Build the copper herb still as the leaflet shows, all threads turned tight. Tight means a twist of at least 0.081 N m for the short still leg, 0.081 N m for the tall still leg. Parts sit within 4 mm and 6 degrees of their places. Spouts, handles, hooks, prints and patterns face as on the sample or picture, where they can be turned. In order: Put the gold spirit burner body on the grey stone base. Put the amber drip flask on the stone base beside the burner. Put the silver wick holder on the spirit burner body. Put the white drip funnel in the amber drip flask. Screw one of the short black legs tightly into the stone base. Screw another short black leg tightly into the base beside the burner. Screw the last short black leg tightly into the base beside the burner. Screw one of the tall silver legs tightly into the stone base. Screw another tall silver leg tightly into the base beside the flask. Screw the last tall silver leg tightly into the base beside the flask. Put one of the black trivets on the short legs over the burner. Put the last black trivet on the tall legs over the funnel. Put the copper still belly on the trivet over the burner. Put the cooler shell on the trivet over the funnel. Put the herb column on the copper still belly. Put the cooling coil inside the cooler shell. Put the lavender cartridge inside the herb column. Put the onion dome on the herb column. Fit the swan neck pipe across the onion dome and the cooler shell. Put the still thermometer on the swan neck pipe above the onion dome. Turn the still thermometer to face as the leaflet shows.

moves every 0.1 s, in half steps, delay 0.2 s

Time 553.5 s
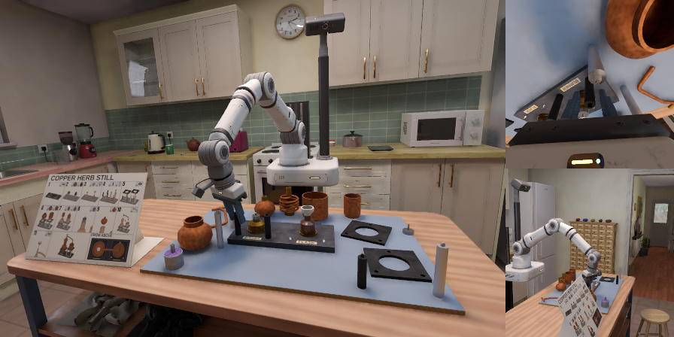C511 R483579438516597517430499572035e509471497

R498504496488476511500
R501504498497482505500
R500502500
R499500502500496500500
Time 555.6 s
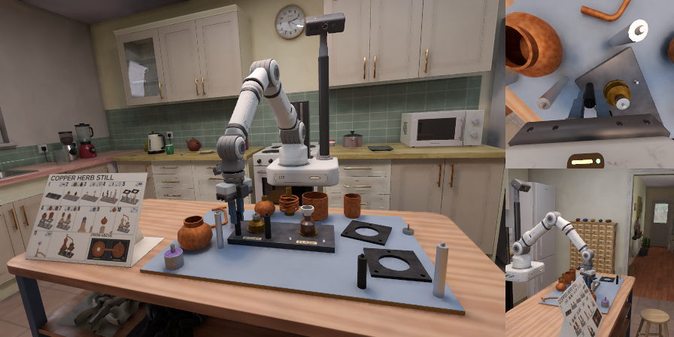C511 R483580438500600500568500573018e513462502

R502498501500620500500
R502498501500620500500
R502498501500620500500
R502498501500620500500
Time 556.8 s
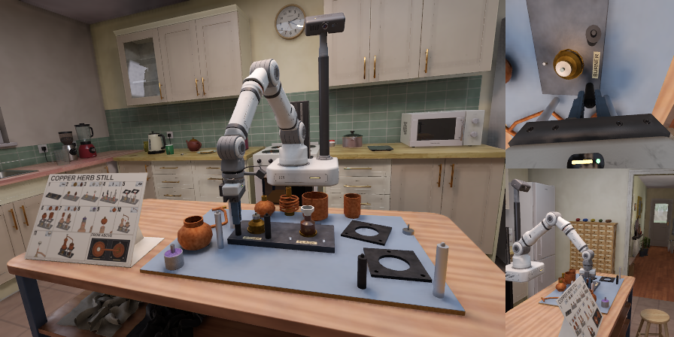C511 R483580438500600500475500403018e513462502

R502498501500618500500
R502498501500620500500
R502498501500620500500
R502498501500612500500
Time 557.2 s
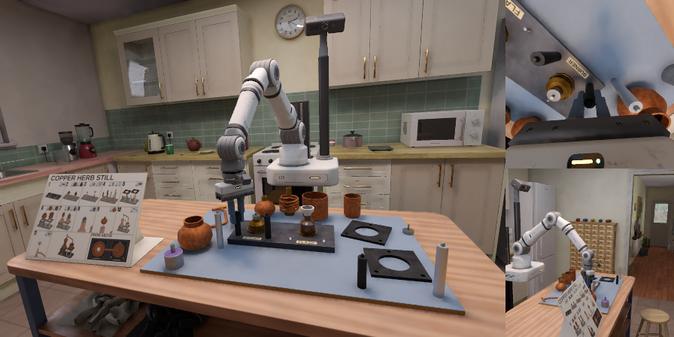C511 R483580438500600500411500454018e513462502

R502498501500572500500
R502496501500530500500
hold
hold
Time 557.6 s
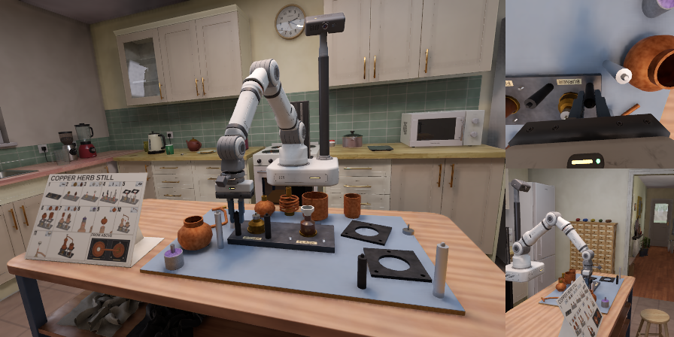C511 R483580438500600500403500525018e513462502

R502496501500488500510
R502496501500472500507
R502496501500434500500
R500498500500398500500
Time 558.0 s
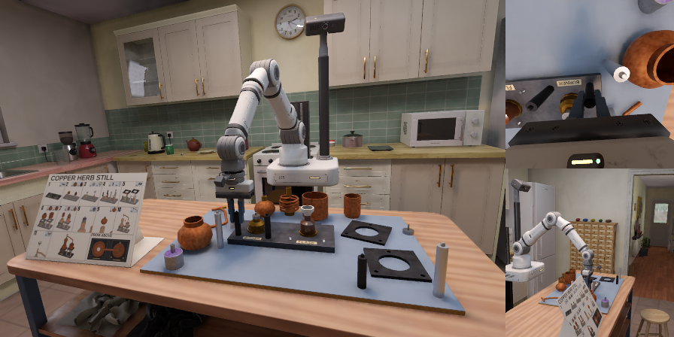C511 R483580438500600500403500526018e513462502

R498500499500378500500
R500500500500374500500
R499500502500372500500
R500500500500372500500
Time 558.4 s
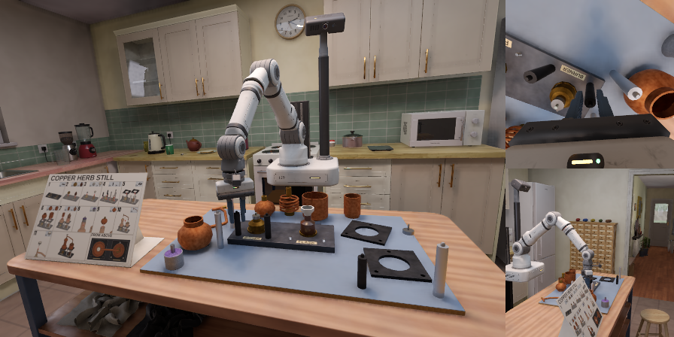C511 R483580438500600500403500475025e513462502

R500500500500374500500
R500500500500374500500
R500498500500374500500
R500498500500372500500
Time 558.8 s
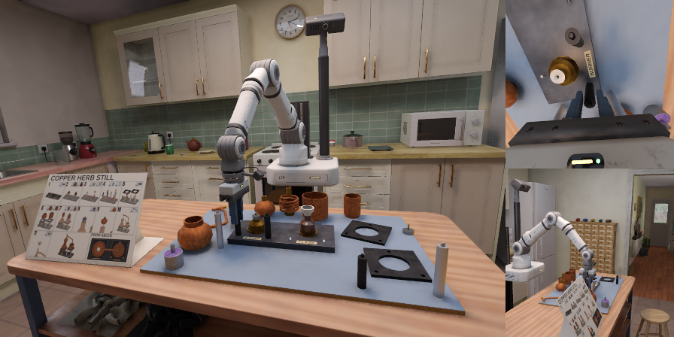C511 R483580438500600500470500405025e513462502

R500500500500372500500
R502500501500374500500
R499500502500374500500
R500498500500374500500
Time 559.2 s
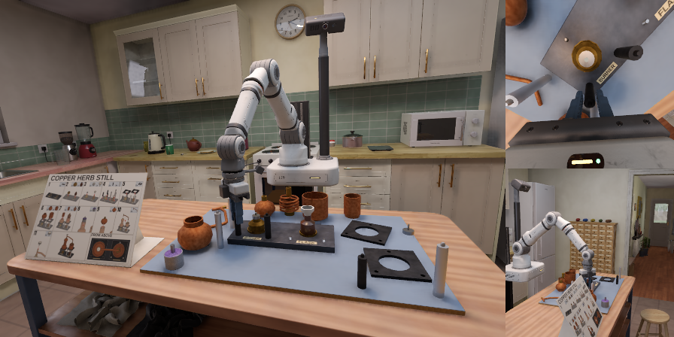C511 R483580438500600500556500417025e513462502

R500500500500372500500
R502500501500372500500
R499500502500374500500
R500498500500374500500
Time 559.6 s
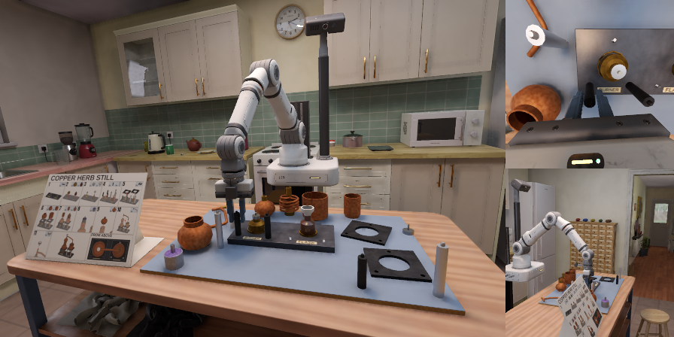C511 R483580438500600500600500492025e513462502

R500500500499374502500
R500500500499372502500
R500498500500372500500
R500498500500374500500
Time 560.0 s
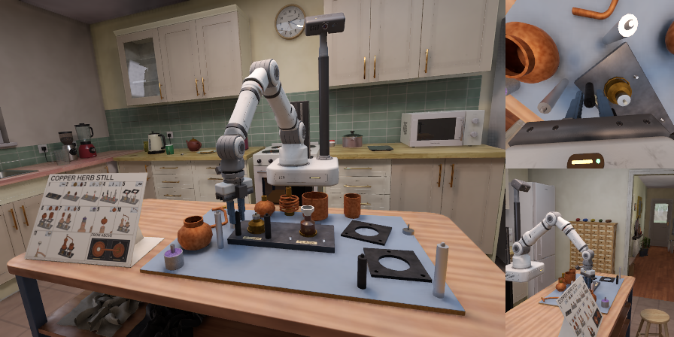C511 R483580438500600500568500573025e513462502

R502500501500374500500
R502500501500374500500
R500500500500374500500
R500500500500382500500
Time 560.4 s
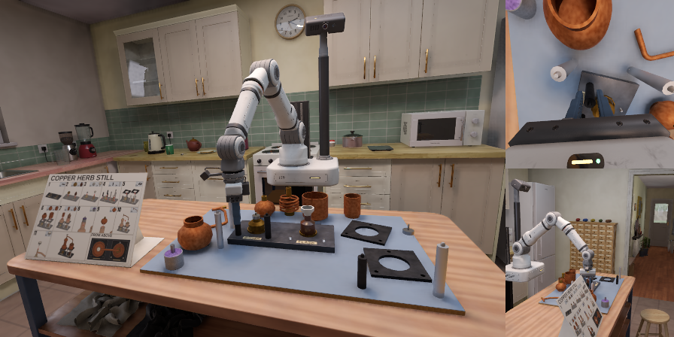C511 R483580438500600501485499599025e513462502

R499500502500422500500
R499498502500468500500
hold
hold
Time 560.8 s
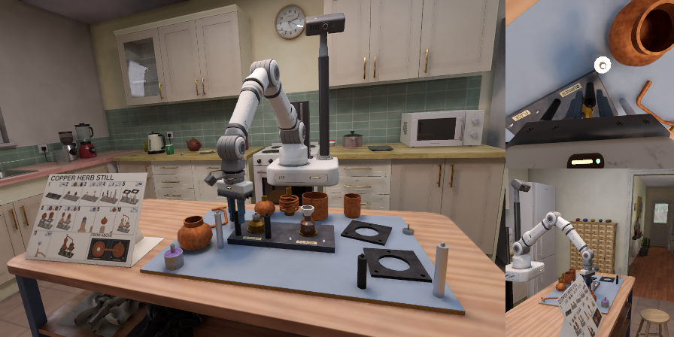C511 R483580438500600501421499561025e513462502

R500500500500510500486
R500500500500526500500
R500500500500564500500
R500500500500602500500
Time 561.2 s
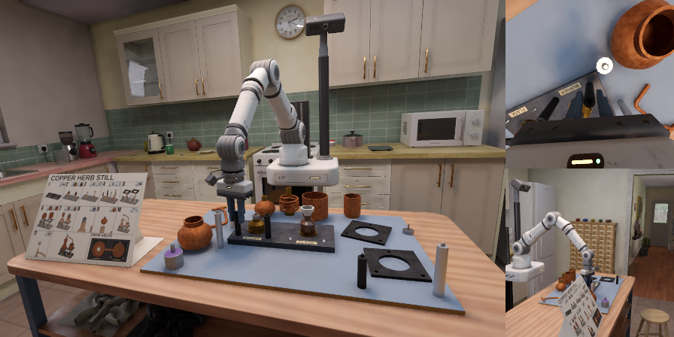C511 R483580438500600501420499560025e513462502

R500500500500622500500
R500500500500626500500
R500500500500628500490
R500500500500628500500
